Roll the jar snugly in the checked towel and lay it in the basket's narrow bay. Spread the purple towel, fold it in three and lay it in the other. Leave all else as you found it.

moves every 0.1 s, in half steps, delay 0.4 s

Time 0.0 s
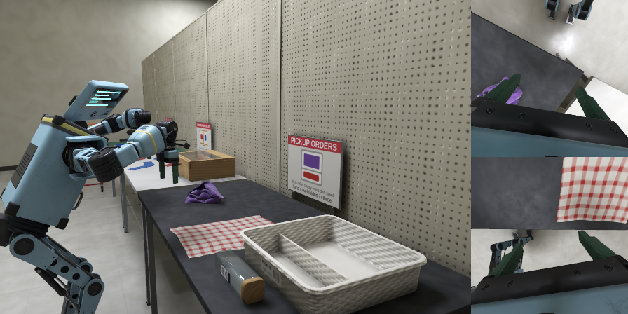C509 R429576597501600500561500421110e386549538 L376567698501600501438500579110e321524751

hold
R500496500 L500496500
R500484500e502494500 L500482500e504500500
R500468500e502480502 L500466500e504492498
R500454500502500498500e504472502 L500454498500500498500e502480496
R500456500e504472502 L498456500502500498500e500476494
R500462500e502472502 L498464500e500476494
R500470500e500470500 L500470500e498476496
R500470500e498468500 L500468500e496474496
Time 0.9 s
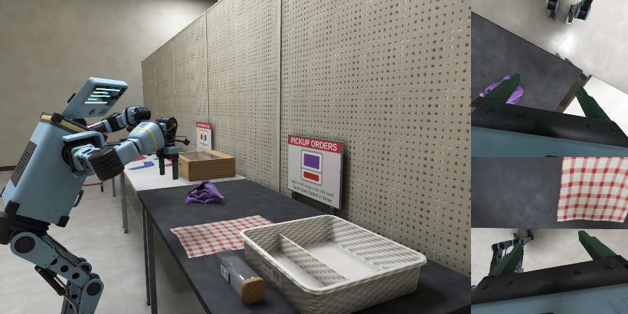C509 R429569597501600501561500421110e387546539 L376560698501600501438500579110e321522750

R498472500e498468498 L500470500e496474496
R498470500e498468498 L500468498e496472494
R500470500500500498500e496466498 L500470498e494472494
R500470500e496464498 L500470500500500498500e492470494
R500468500e496460498 L500468500e492470494
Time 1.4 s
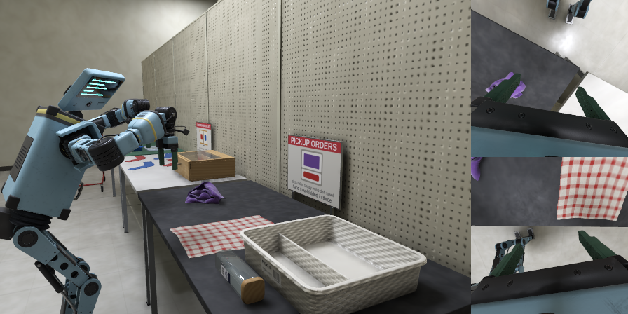C509 R429560596502600501561500421110e387537539 L376551698502600501438500579110e321515748

R500466500e496458498 L500466500e491468489
R500466500e494456498 L500466500e491466487
R500466500e494452496 L500466500e489466485
R500468500e492448496 L500470500e487466483
R500476502500500502500e492444496 L502480500500500502500e485468481
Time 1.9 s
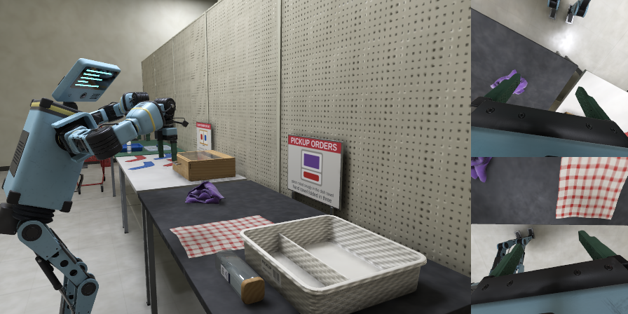C509 R429551596502600501561499421110e386527538 L376541698502600502438500579110e319506746

R502492502498500504500e494454498 L502494502498500504500e489484485
R502504500e494464498 L502508502e496504498
hold
hold
R498496498
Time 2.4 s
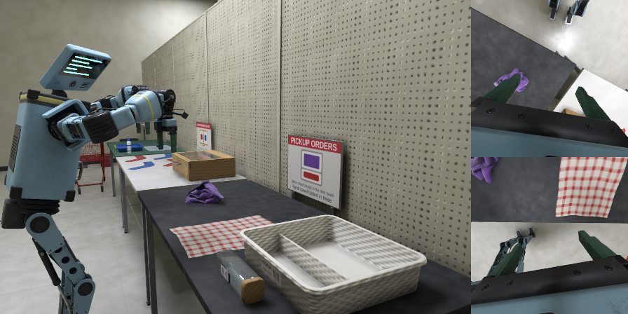C509 R429544597501600500561500421110e384513538 L376534698501600501438500579110e315498742

hold
hold
B501498500
B502496499
B502494498
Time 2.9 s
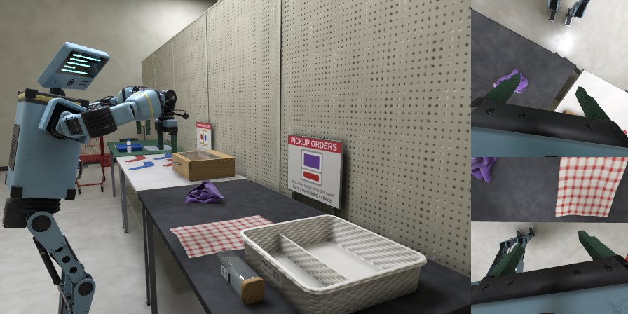C509 R429545597501600500561499421110e384511537 L376536698501600501438500579110e316499742

B503491498
B504489498
B505487497
R502500500 B506485497
B507483497
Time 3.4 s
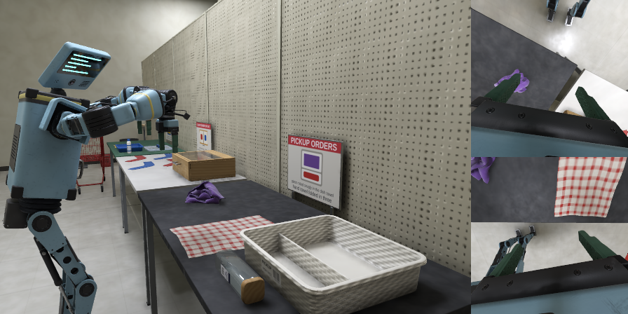C509 R431545595501600500561499421110e385511535 L379536697501600501438500579110e318499740

B508481496
B508479495
B509477495
B509475495
B510474494
